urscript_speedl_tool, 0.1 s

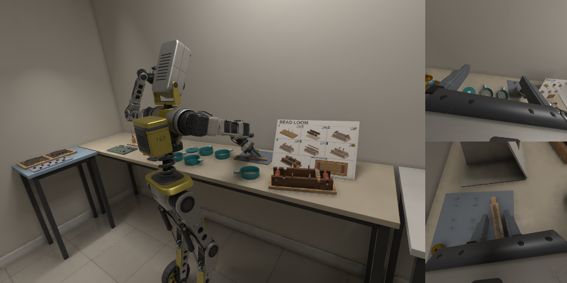R 238 561 1322, 64 72 -27, -39 0 -92, 34. L -286 67 1535, 72 43 55, 66 -18 -73, 110. Base. Camera 592, -3 31 95, 99 11 0

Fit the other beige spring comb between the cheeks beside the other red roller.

speedl(in_tool([-0.005, 0.009, 0.009, 0.00, 0.00, 0.00]), a=5) # right
rq_move(177) # right
speedl(in_tool([0.000, 0.000, 0.000, 0.00, 0.00, 0.00]), a=5) # left
rq_move(0) # left
set_base([0.000, 0.000, 0.00])
